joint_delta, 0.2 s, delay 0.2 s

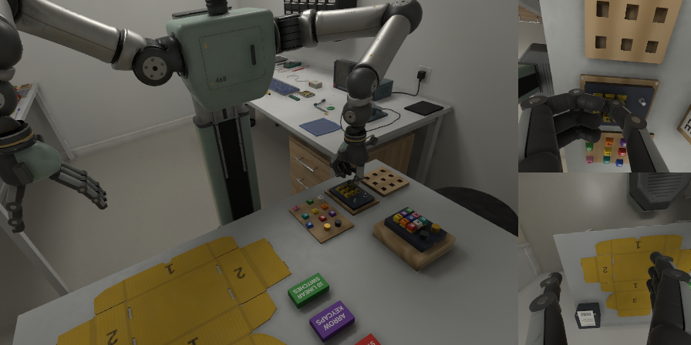R joints -8 126 0 105 -71 32 22, 421 -525 261, 0 0 -100, 0 100 0, 126, tips 0 -75 145, 23 74 147, 0 74 147, -23 74 147. L joints 100 41 -118 115 -67 -3 -17, 458 199 38, 1 0 -100, 100 1 1, 0, tips 0 -4 141, 23 -11 108, 0 -11 108, -23 -11 108. Torso joints 710. Base. Camera 998 -339 603, -76 33 -56, 46 88 -10

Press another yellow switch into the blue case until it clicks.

R503501499500499501499500 L504494509473492520483500t500504504i500500501m500500500r500499501 B500500500
